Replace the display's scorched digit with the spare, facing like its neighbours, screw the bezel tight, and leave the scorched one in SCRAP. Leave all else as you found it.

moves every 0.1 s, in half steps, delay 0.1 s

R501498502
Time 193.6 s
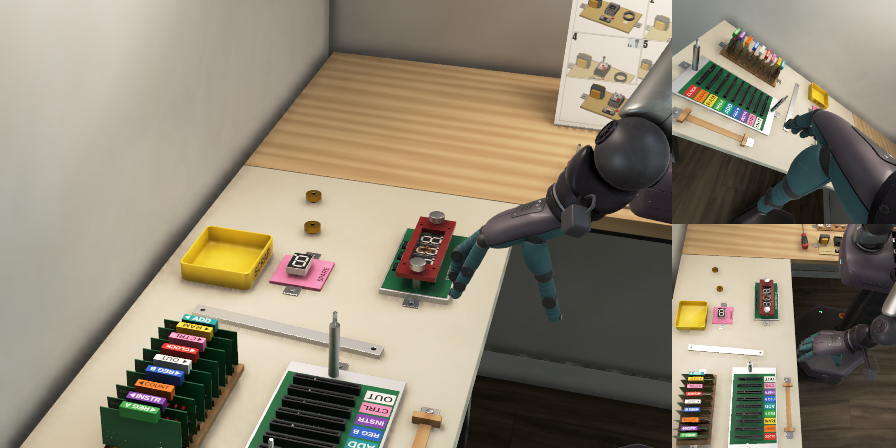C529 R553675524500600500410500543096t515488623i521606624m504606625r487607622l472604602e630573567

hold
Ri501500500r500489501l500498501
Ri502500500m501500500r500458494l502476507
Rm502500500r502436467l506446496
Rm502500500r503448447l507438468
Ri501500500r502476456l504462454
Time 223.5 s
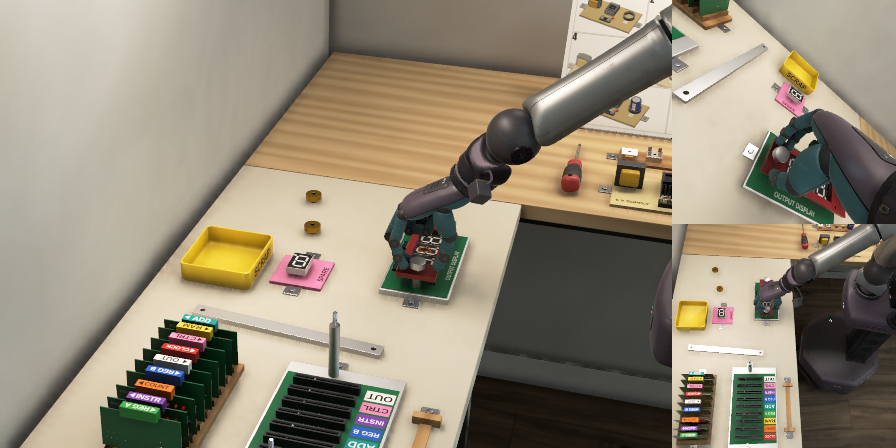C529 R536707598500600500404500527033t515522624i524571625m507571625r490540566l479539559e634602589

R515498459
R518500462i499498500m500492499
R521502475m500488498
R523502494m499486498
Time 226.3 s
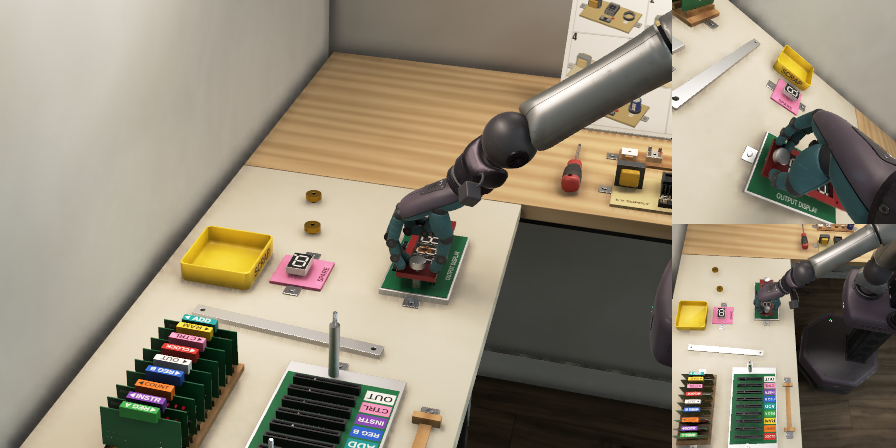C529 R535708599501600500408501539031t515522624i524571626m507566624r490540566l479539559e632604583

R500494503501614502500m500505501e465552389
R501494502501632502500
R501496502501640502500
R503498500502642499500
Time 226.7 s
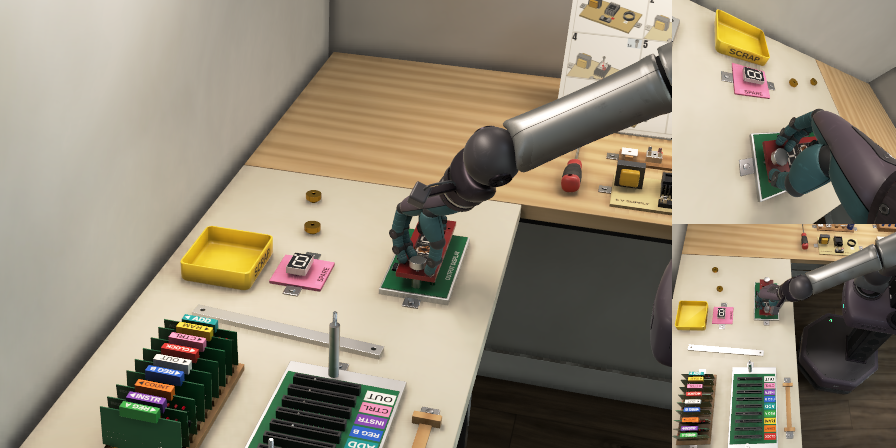C529 R534707599500600499448501585033t515522624i524571625m506570625r490540566l479539559e627611565

R503500500500642500500
R503500500499642498500
R503500500499642498500
R502500499499614498500
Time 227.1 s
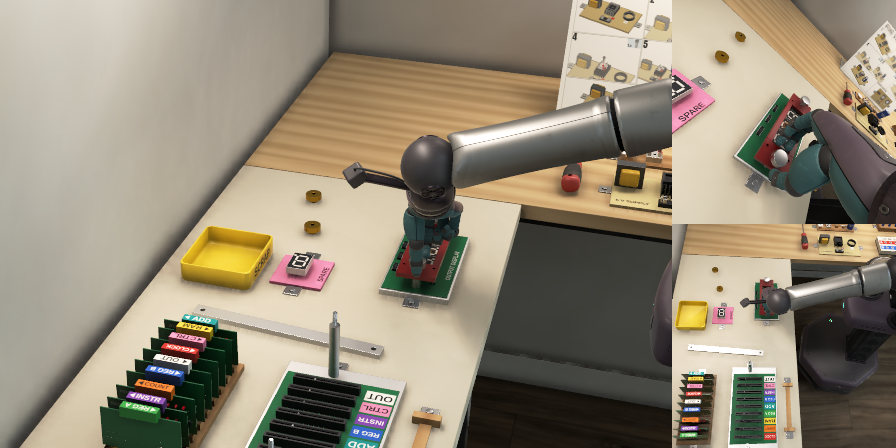C529 R534707599499600500528500596033t515522624i524571625m507571625r490540566l479539559e612626553

R501500502499568498500
R503500500
hold
hold
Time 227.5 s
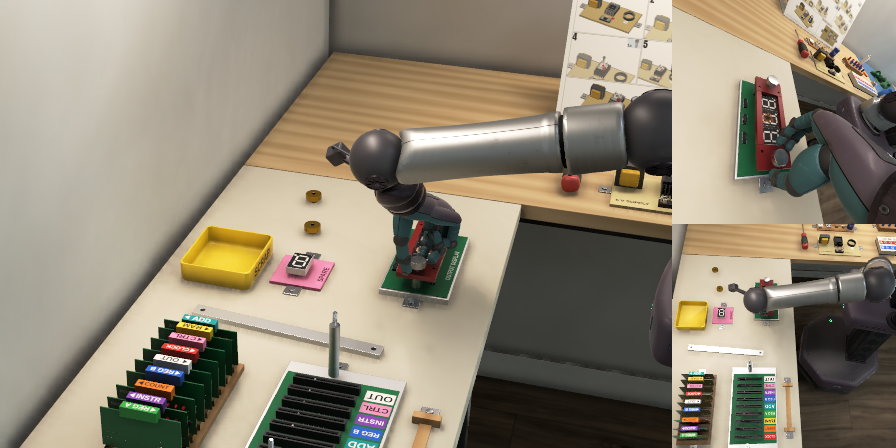C529 R534707599500600501571500570033t515522624i524571626m507571625r490540566l479539559e600635555

hold
Rt500506500i500494500m500495500
hold
R503498503i500494500m500495500
R503498503500498500500t500505500i500494500m500495500
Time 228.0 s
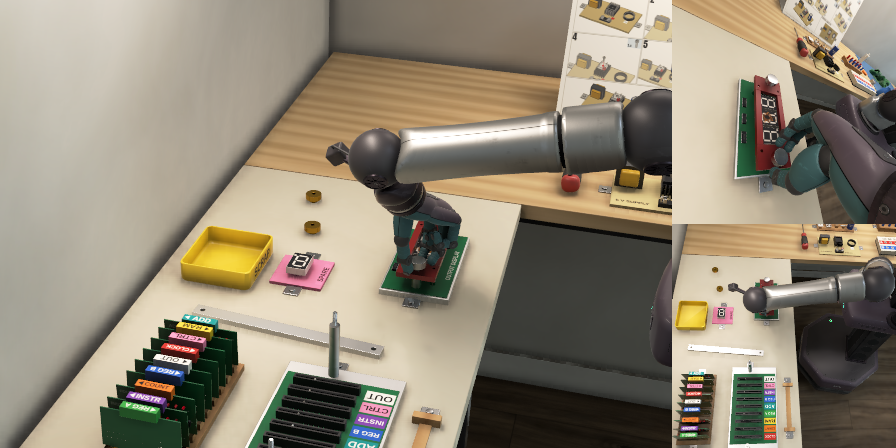C529 R534707599500600500571500570025t515526624i524567626m507567625r490540566l479539559e600635555

Rt500504500i500494500m500495500
R501498502500496500500t501500500i500494500m500495500
R503498500500494500500i499499500m500495500
R503500500500488500500t501508498i499496499m500498499r500500499
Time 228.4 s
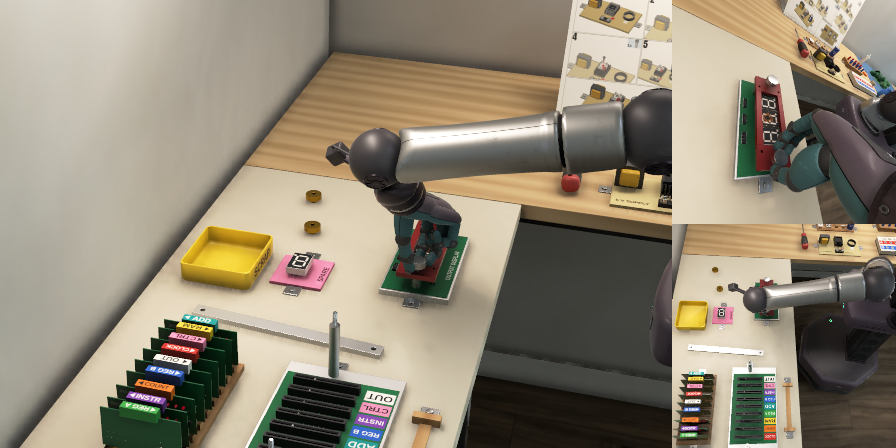C529 R534707599500600500570500571019t514528625i525561626m507562625r490540566l479539559e600634555

R502500499500474500500t501516496i498494498m499496498r500500497l500501498
R502500499500454500500t501518495i499492497m499495497l501500497
R501498502498420501500r500500497l501500497
R503498500498390501500t501516495i499490497m500494497r500500497l501501497
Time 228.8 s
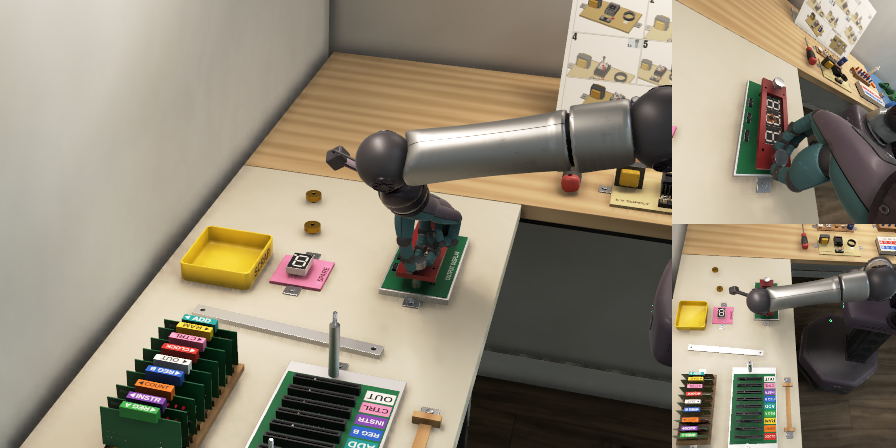C529 R534707599500600500560500580016t515530624i524561626m506561625r490540564l479539558e603633554

R504496502500368500500t501517495i498490497m500493497r500500497l501500498
R503496500500360500500t501518495r500500497l500500498
R503498500501358502500m500493497r500500497l500500498
R503498500501358502500t501518494l500500498
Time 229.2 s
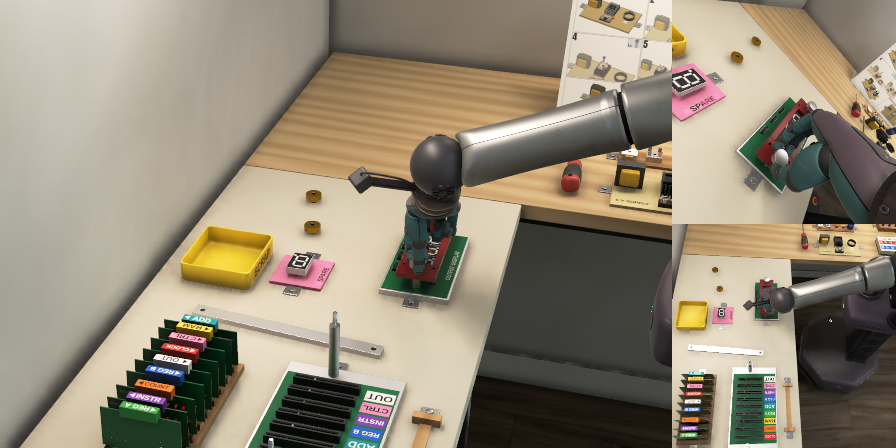C529 R534707599500600499495501600016t515530624i524560626m506561625r490540560l479539555e619620556

R503498500501360502500
R503498500500366500500r500501498l500501498
R504498502498388501500
R504496502500416503500
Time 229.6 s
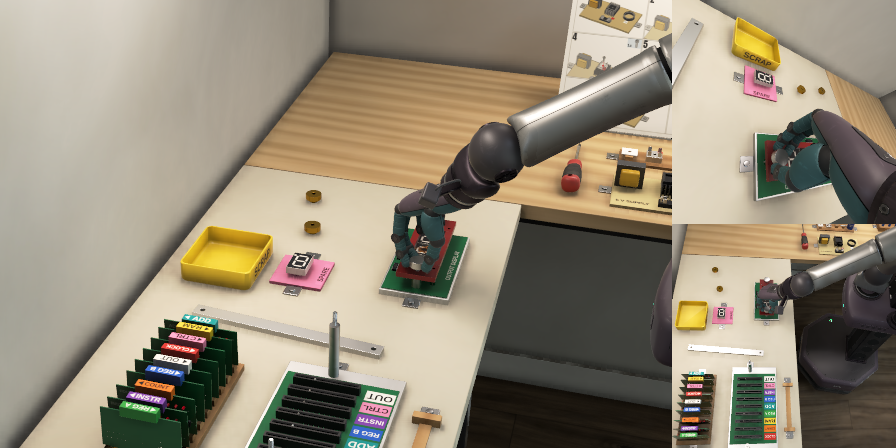C529 R534707599501600500423501564015t515531624i524561626m506561625r490540558l479540553e630606574

R504498502500436503500t500517495r499501499l500501499
R501498502501444502500
R503498503500446500500
R503498503500448500500i498489496m500492497r500502499
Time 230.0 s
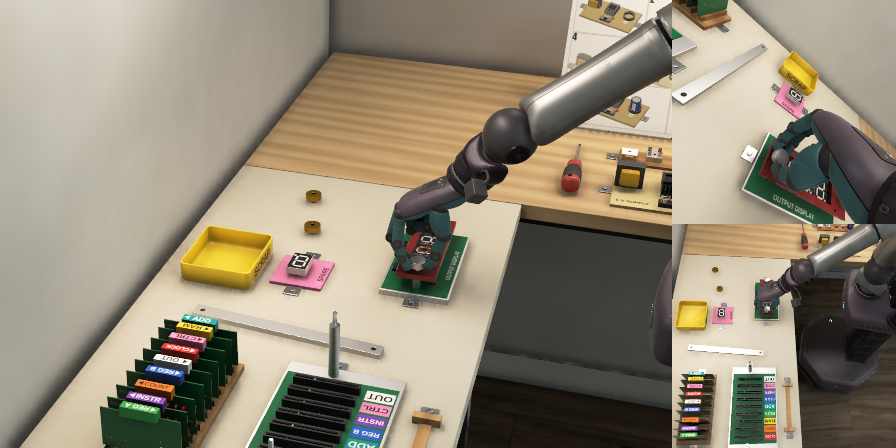C529 R534707599500600500403500523015t514531624i524561626m506562625r490541556l478541551e632602591

R503498503498448501500
R503498503498448501500
R503496503498446501500e491504559
R501496502499446498500
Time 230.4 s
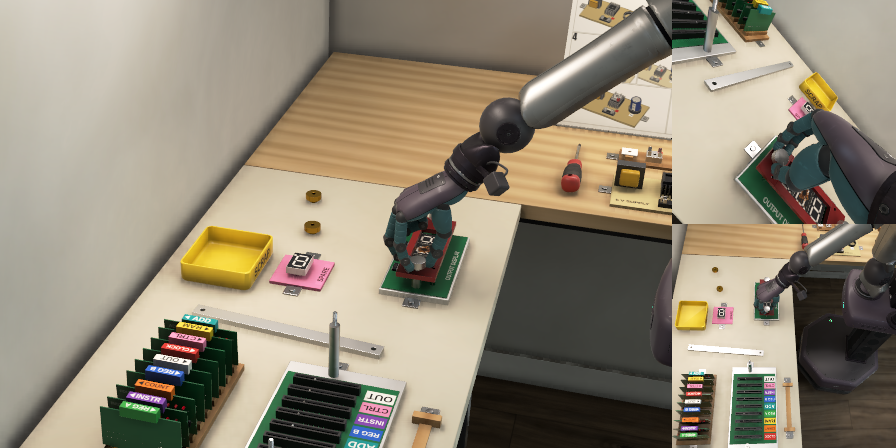C529 R534707599500600501400500497015t514531624i525560626m506562625r490543556l478541551e632601603

R501498502499438498500
R501496502499418498500
R501496502498398501500
R501496502498380501500
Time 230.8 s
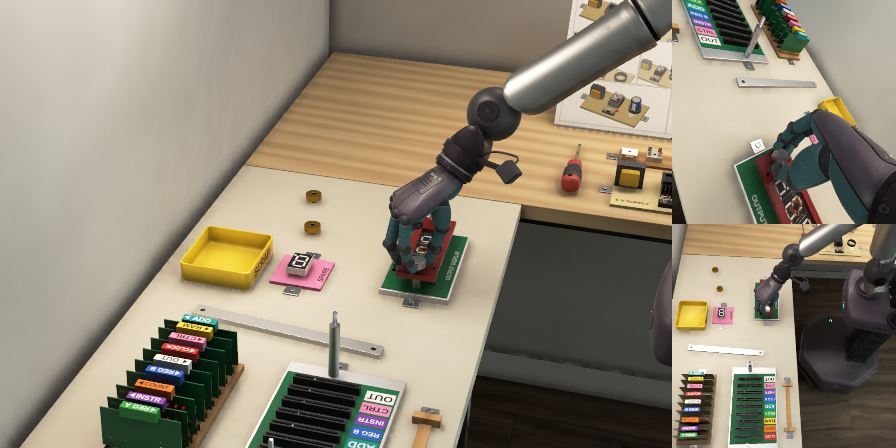C529 R534707599501600501409501458015t514531624i525560626m506562625r490543556l478541551e629603612

R501496502496368501500
R501496502497360500500
R501496502497358500500
R501496502500356500500
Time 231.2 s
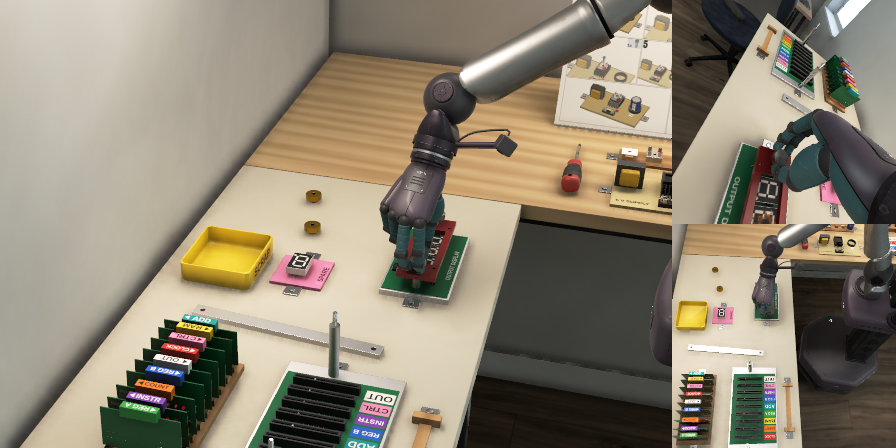C529 R534707599500600500461500408015t514530625i525560626m506561625r490543556l478541551e617610626

R501496502500358500500
R501498502502358499500
R501498502500358497500
R501498502502356499500
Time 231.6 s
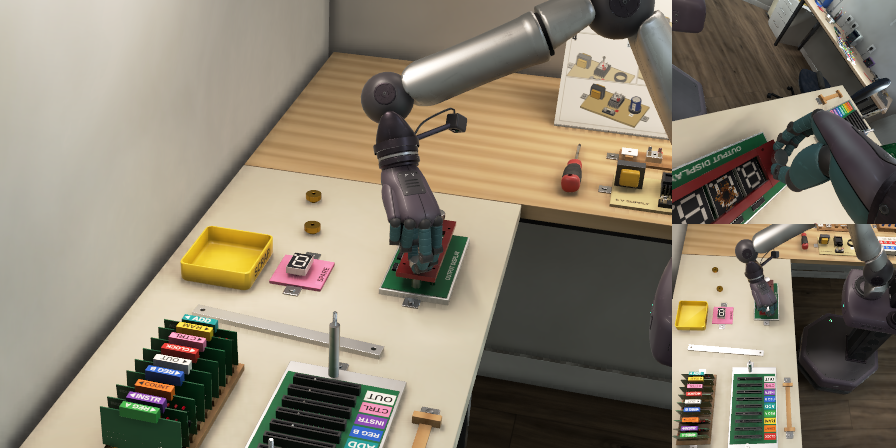C529 R534707599499600500542500409015t515530625i525560626m506561625r490543556l478541551e601622632

R501496502502356499500
R503496500502358499500
R503496500503364497500
R502496499504400499500
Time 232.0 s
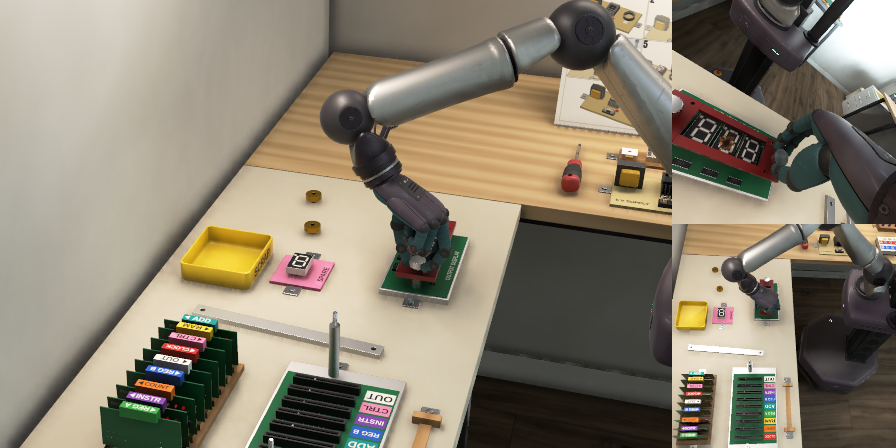C529 R534707599499600499596501471015t514530625i525560626m506561625r490543556l478541551e589631626

R502496499504444499500
hold
hold
hold
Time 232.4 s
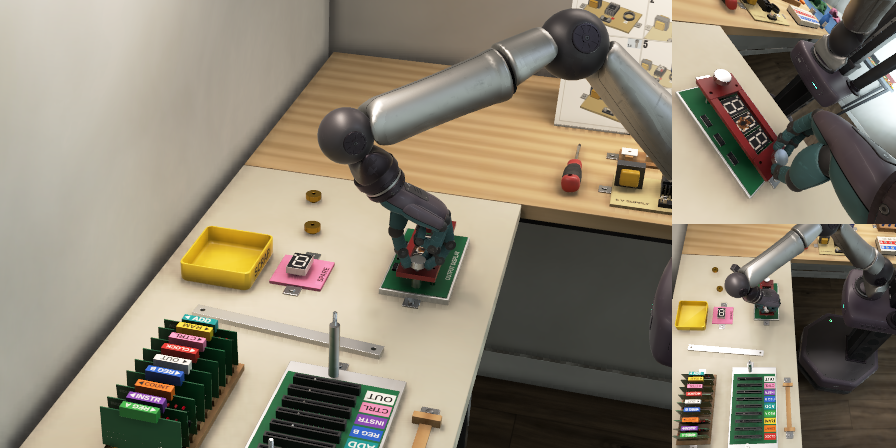C529 R534707599500600499599500514015t515530625i525560626m506561625r490543556l478541551e587632622

R503496500502506499500t500514496i498492498m500494498
R503496500500520500500t500506499i499497499m500498499
R503498500500556500500t500499500i500501500m500501500
R503498500500592500500t500497500i500503500m500503500
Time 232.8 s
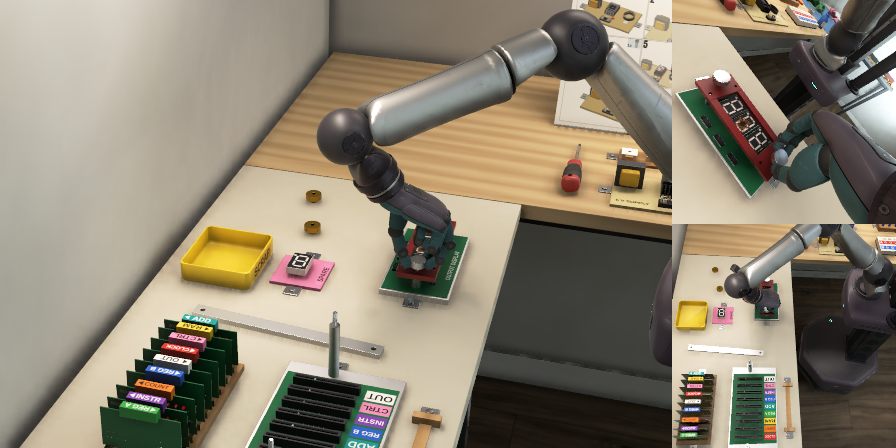C529 R534706599500600500599500511016t514530625i525561626m506562625r490543556l478541551e586632622

R501498502500618500500t500495500i500505500m500505500e526484535
R503498503500628500500t501492499i500510499m500509499r500499502l501498502
R503500503500630500500t501495500i499508500m500506500r500498506l500498505
R503498503500632500500i499505500r500499505l500499504
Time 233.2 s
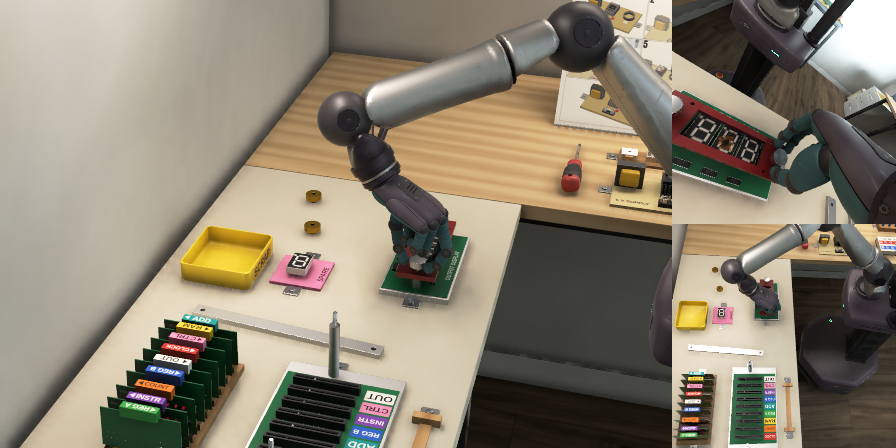C529 R534706599500600500588500453027t514525625i525566626m506567625r490543556l478541551e590630627

R503500503498632501500i499501500r500499503l500501504
R503498500498632501500t500501500r500498503l501500504
R504500502498632501500r500498504l501499504
R503500503500632500500r500499503
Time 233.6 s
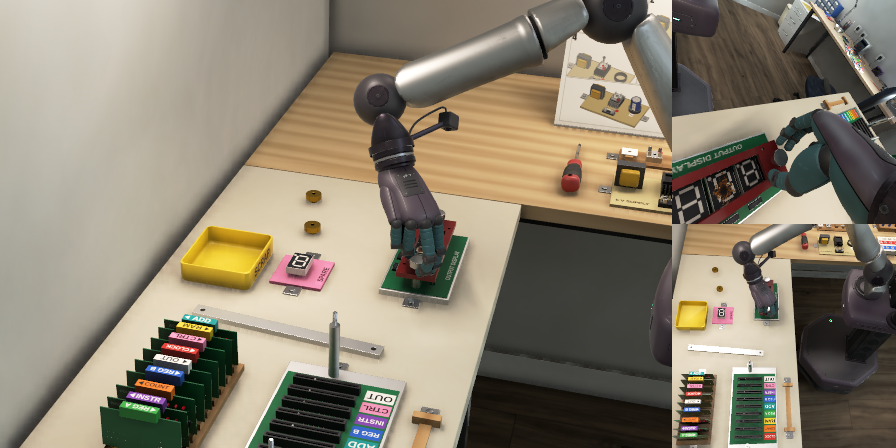C529 R534707599500600500531500405034t515522625i524571625m506571625r490540562l478540557e603620631

R503500503500630500500r500500502
R503500503501630502500r500501501
R503500503501630502500r500501501
R504500505501624502500r500501501
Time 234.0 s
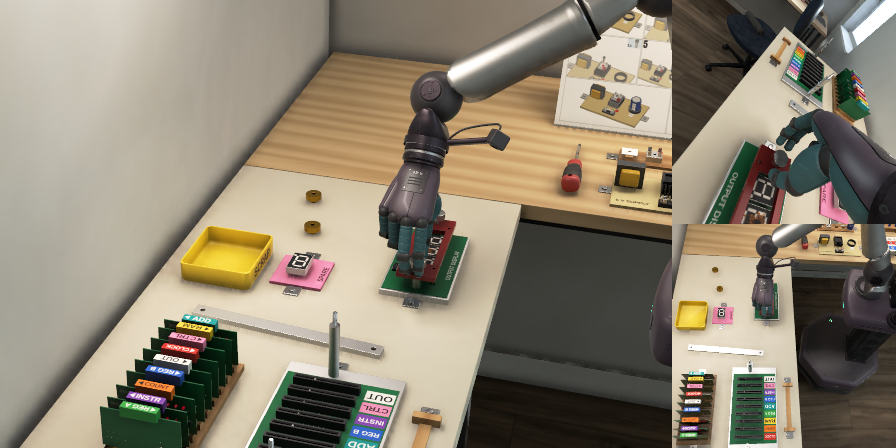C529 R534707599501600500456500410033t515522625i524571625m506571625r490539565l479539559e618609626

R504498505500590503500
R504498502
hold
hold
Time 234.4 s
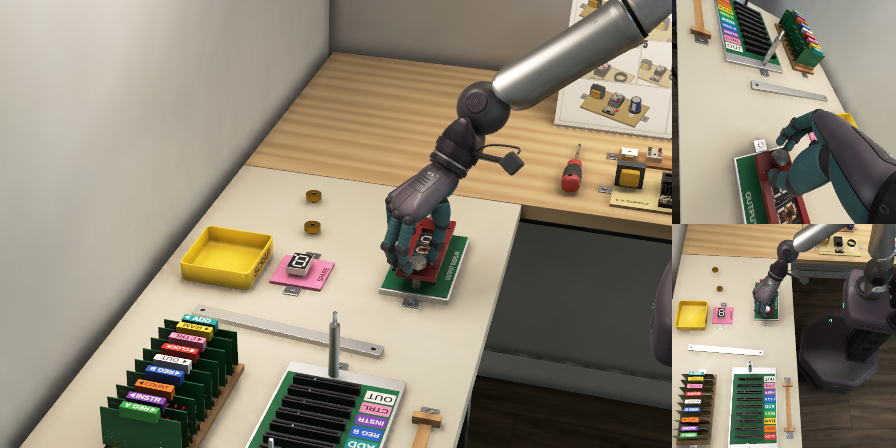C529 R534707599500600500414500448033t515522625i524571625m506571625r490540566l479539559e628604616

hold
Rt500506500i500495500m500495500
R503498500500498500500
Rt500506500i500495500m500495500
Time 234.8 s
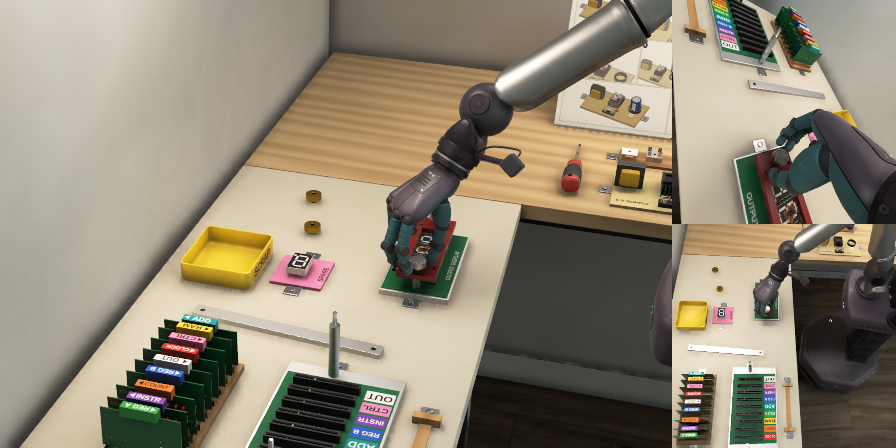C529 R534707599500600500414500449028t515525625i524569625m506568625r490540566l479539559e628603616

R501498502500498500500t500505500i500495500m500495500
R501498502500496500500t500505500i500495500m500495500
Rt500500499i500495500m500495500
R503498500500494500500t500502500i500499500m500499500
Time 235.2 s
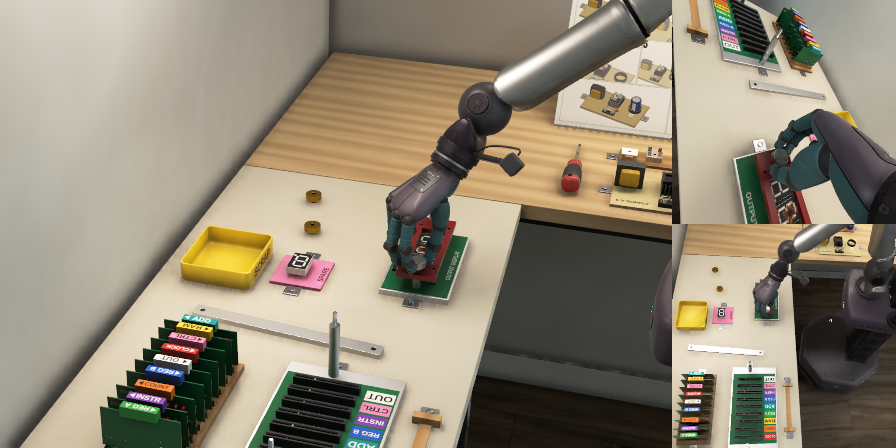C529 R534707599500600500415500448019t515529625i524563626m506563626r490540566l479539559e628603616

R503500500500488500500t500509498i499497499m500497499r500500499
R503498500500474500500t501516496i499494498m500494497r500500497l500500498
R503498500500454500500t501520494i499492497m499492496l501500497e476514525
R503498500500420500500i499492497r500500497
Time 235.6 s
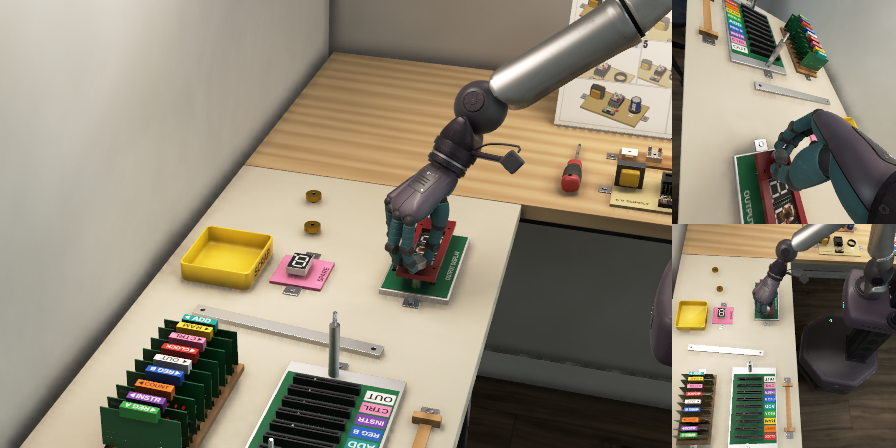C529 R534707599500600500420500440017t516530625i524562626m507562626r490540564l479539558e627604618

R502496499500388500500i499491497m499491496r500500497l501501497
R503496500498368501500t501519494r500500497
R503496500498360501500m500492497r500500497l500500498
R503496500497358500500r500500497l500500498
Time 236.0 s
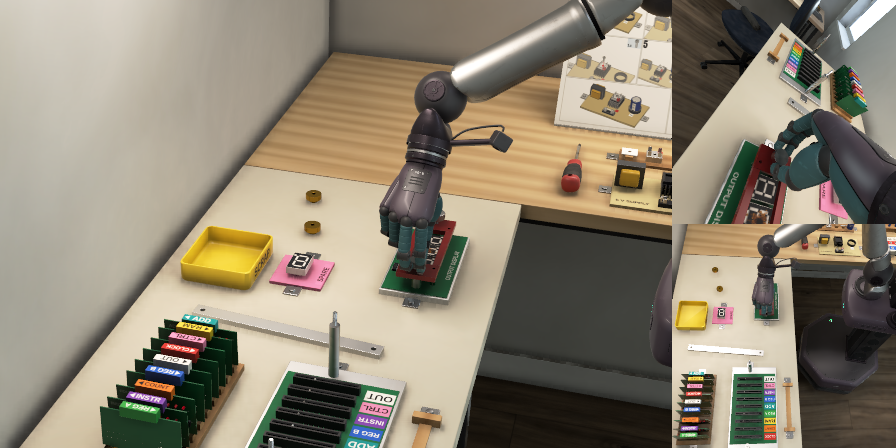C529 R534707599500600501472501404016t515531625i524561625m506561625r490540561l479540555e617610626

R503496500499356498500
R503496500500356500500r499501498l500501498e397576497
R503496500500356500500
R503496500502356499500
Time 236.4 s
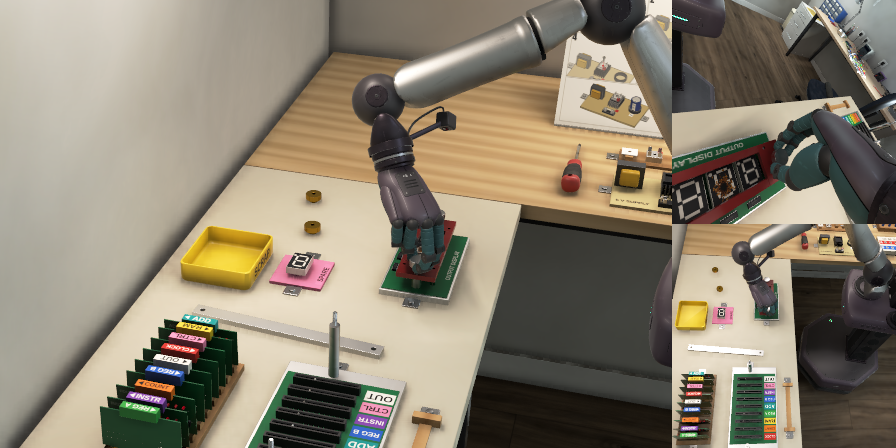C529 R534707599499600500553500415016t515531625i524561625m506562625r490541558l479540553e601623632

R503498500502356499500r500501499l500501499
R503498500502358499500
R503496500502366499500
R503496500502404499500r500501499
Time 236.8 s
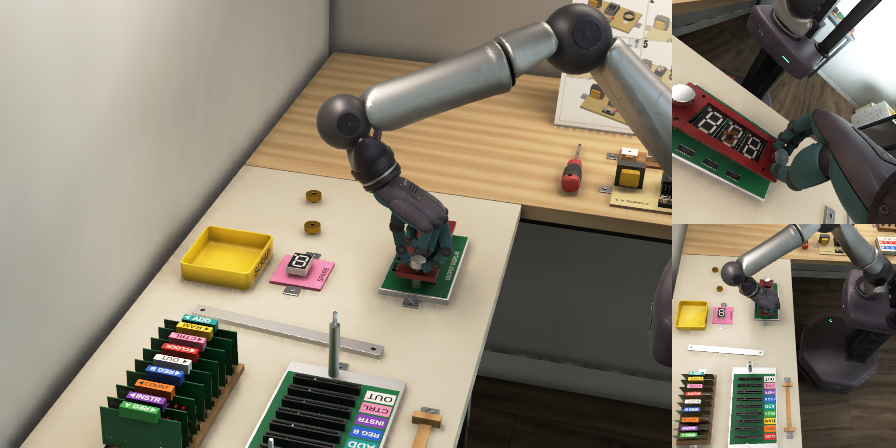C529 R534707599499600499598500483016t515531625i524561625m506562625r490541557l478541552e589631626

R503496500502448499500
hold
hold
hold
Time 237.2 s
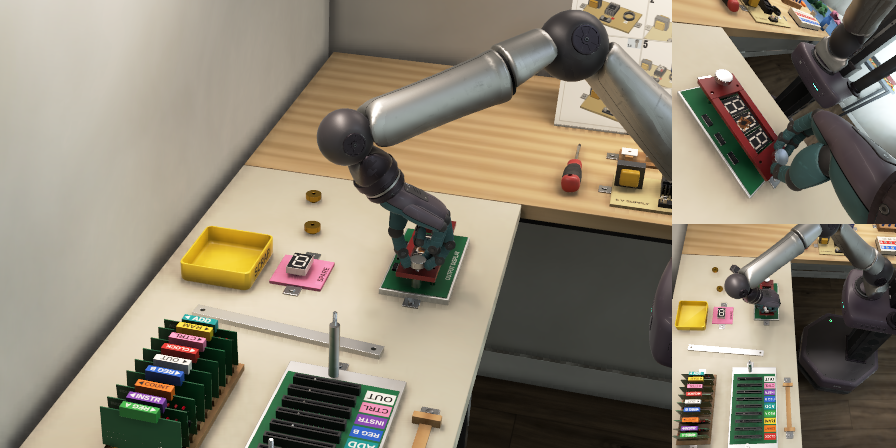C529 R534707599500600500599500515016t515531625i524561625m506562625r490542556l478541551e586632621

R503496500500508500500t500514495i498494498m500494497
R503496500500522500500t500505499i499498500m500498499
R504498502500562500500t500499500i500501500m500501500
R503498500501604502500t500497500i501503500m500503500
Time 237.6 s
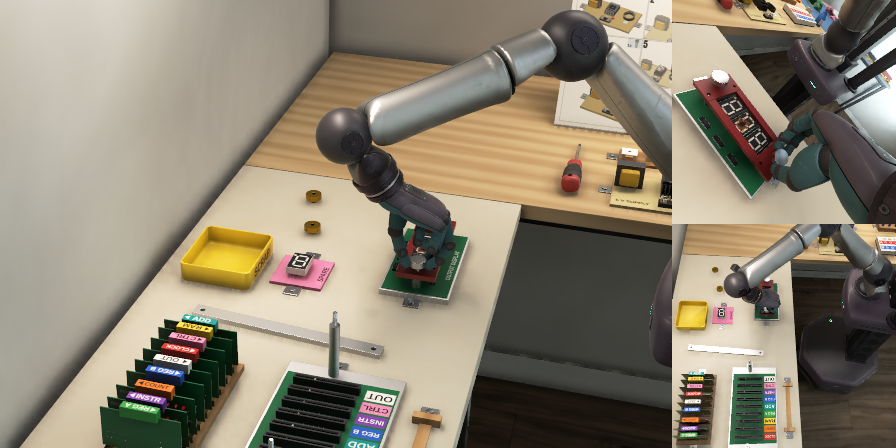C529 R534706599500600500600500508017t515530625i524562625m506562626r490542556l478541551e586632621

R503498500501636502500t501496500i501505500m500505500
R501498502500648500500t501492500i500509500m500508500r500500503l500499502
R503498500497652500500t500494500i499506500r500499504l500498505e573446541
R501498502498652501500t500497500r500498507l500499504
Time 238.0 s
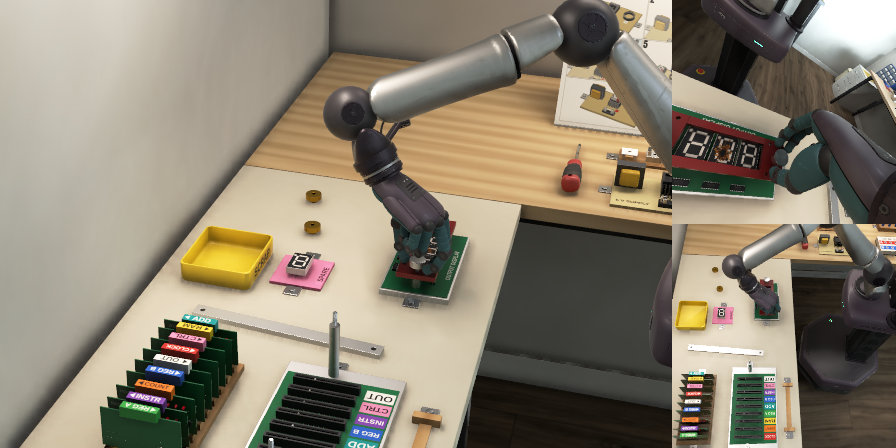C529 R534707599500600501578501437030t515524625i525569625m506569626r490542558l478541552e591630628

R501498502498652501500
R501498502498652501500r500499505l501500502
R503498503498652501500r500500502
R503498503498652501500r500500502l500500502
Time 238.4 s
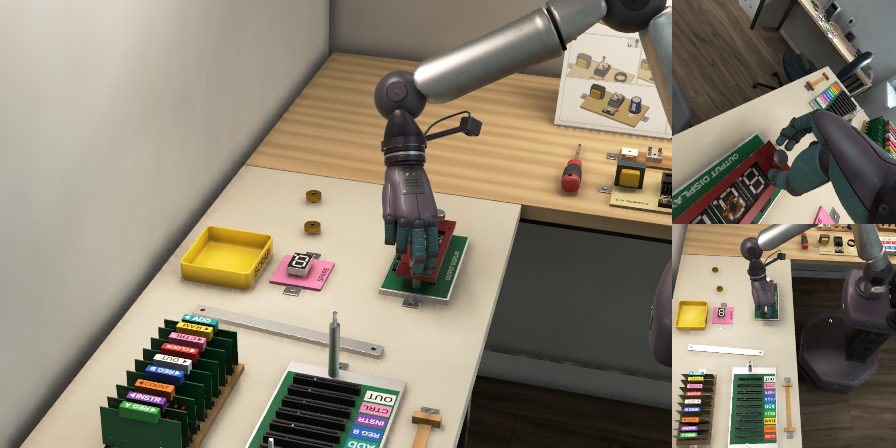C529 R534706598501600500501500400034t515522625i524570625m506571626r490540564l478540557e607618631

R503500503501652502500l500500502
R503500503501648502500
R503498503500626503500
R503498503500600503500
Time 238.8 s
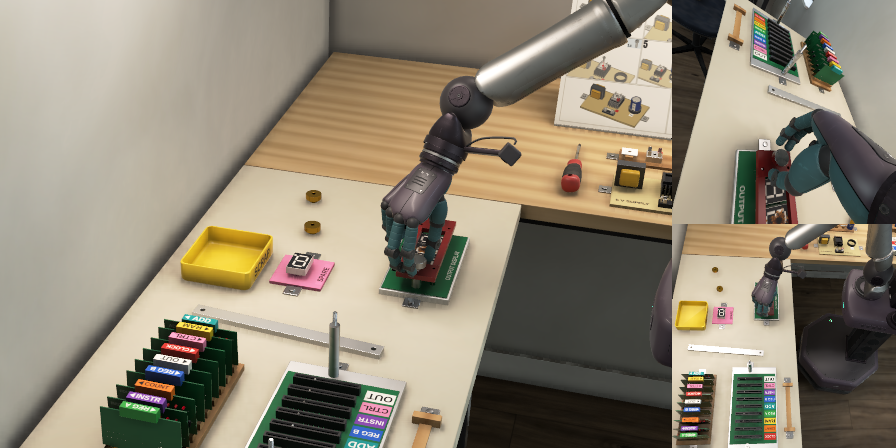C529 R534707599502600500424501435033t515522625i524570625m506571626r490540566l478540559e624606621

R503498503500582503500l500499501
R503498500501574502500
R503498500501568502500
R503496500501564502500
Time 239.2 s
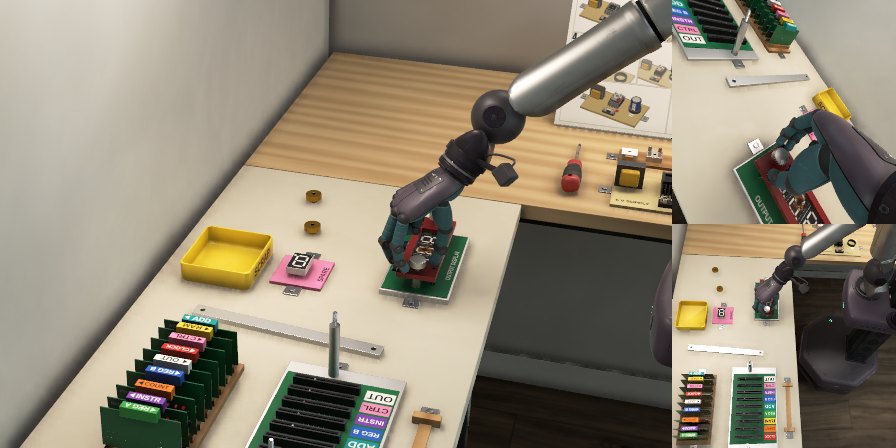C529 R534707599501600500402501479033t515522625i524570625m506571626r490540566l478539560e631602609

R503496500501560502500
R502498499501560502500e505500437
R502498499500560500500
R501498502500566500500
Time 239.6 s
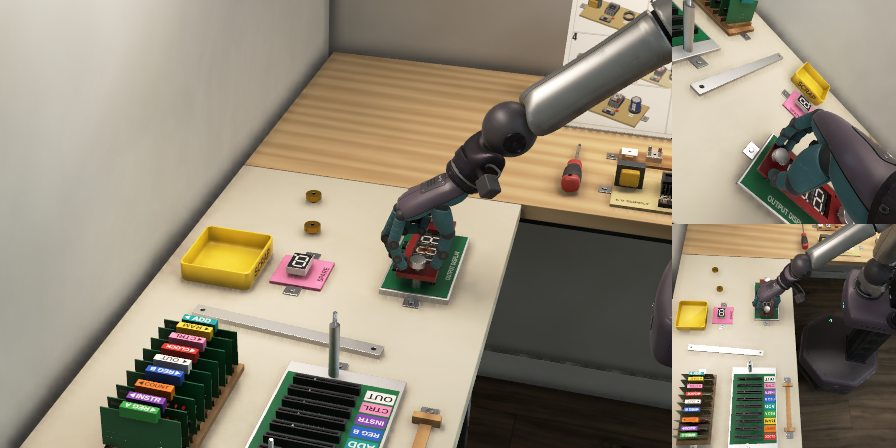C529 R535707599501600500401501515033t515522625i524570625m506571626r490540566l478539560e633601597

R500498503501576502500
R501496502501584502500
R500496500501598502500
R501496502501618502500e459542394
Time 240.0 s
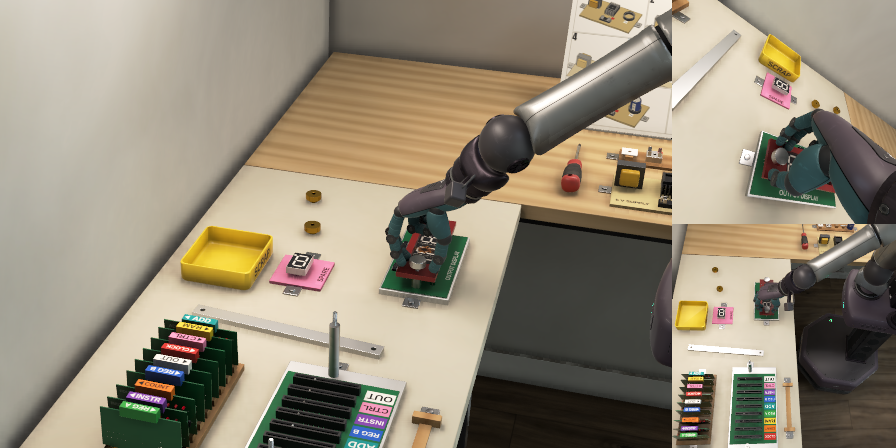C529 R535707599501600500417501555033t515522625i524570625m506571626r490540566l478539560e631603585

R500498500501636502500
R502500499501646502500
R503500497500650500500
R503502497499650498500
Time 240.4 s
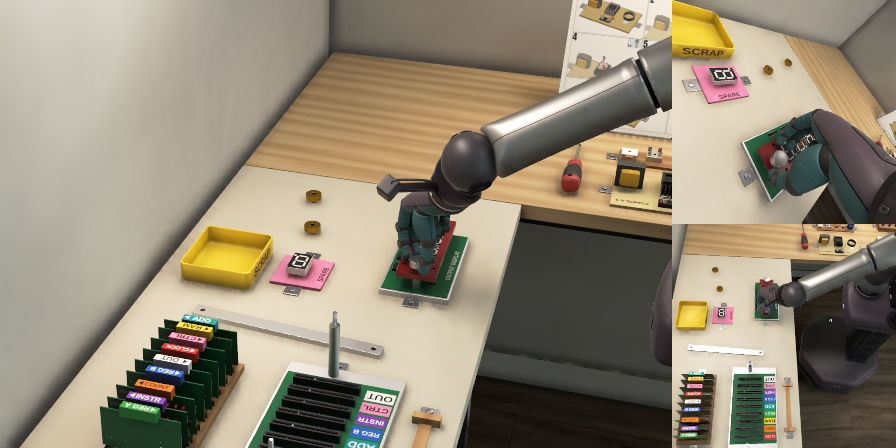C529 R534706599499600500480500598033t515522625i524570625m506571626r490540566l478539560e623611568

R503502497499632498500
R503504497499586498500
hold
hold
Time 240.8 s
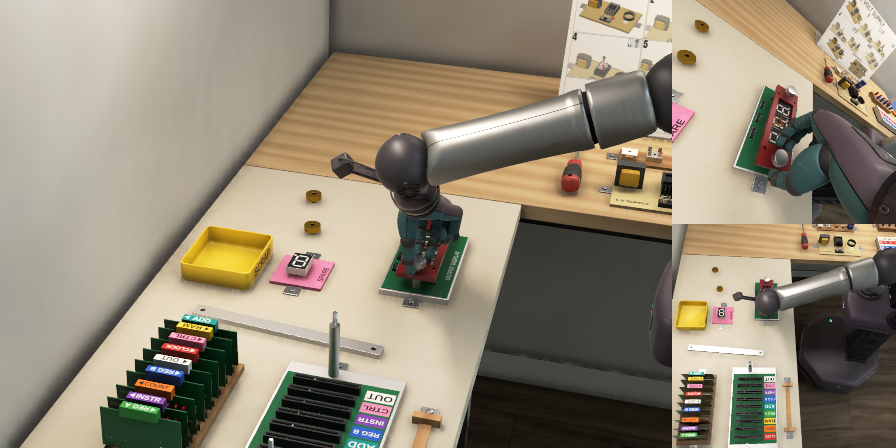C529 R534706599499600501547499588033t515522625i524570625m506571626r490540566l478539560e607624560

hold
hold
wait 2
Rt500507500i500495500m500495500
R501498502
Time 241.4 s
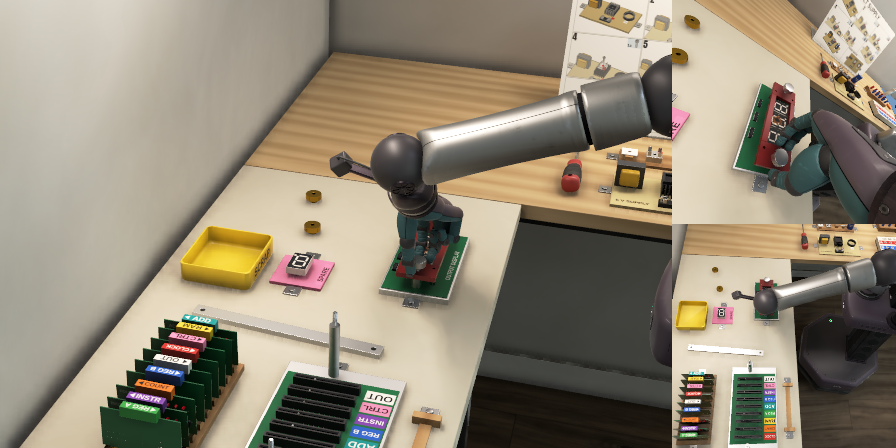C529 R534707599500600500549500587033t515522625i524570625m506571626r490540566l478539560e606625560

Rt500507500i500495500m500494500
R501498502500498500500t500506500i500495500m500494500
Rt500501500i500495500m500494500
R504498502500496500500t500500499i500495500m500494500
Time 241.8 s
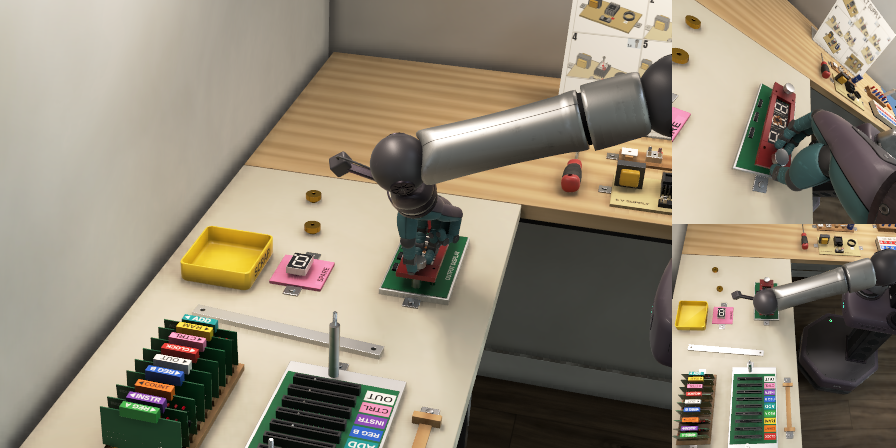C529 R534707599500600500548500588019t515529625i524564625m506564626r490540566l478539560e606625561

R504498502500494500500t500504499i500499500m500499499
R503500500500488500500t501512497i499498499m500497498r500500499l501500499
R502498499500474500500t501519495i499495498m500495497r500500497l501500497
R503498500500454500500t501521493i499492497m500492496
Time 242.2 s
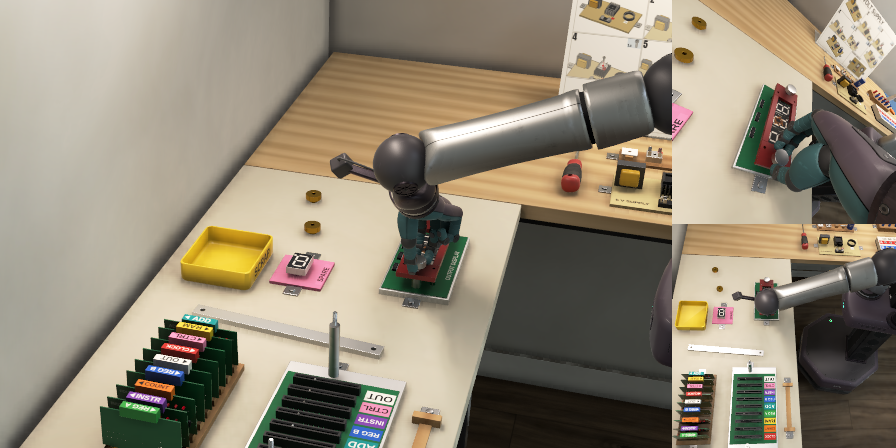C529 R534707599500600500544500590017t515530625i524562625m506562625r490540565l479539559e607625561

R503496503498418501500t501520494r500500497
R503496503500386500500t501519494r500500497l501501497
R503494503500366500500m500492497
R503496503500358500500r500500497
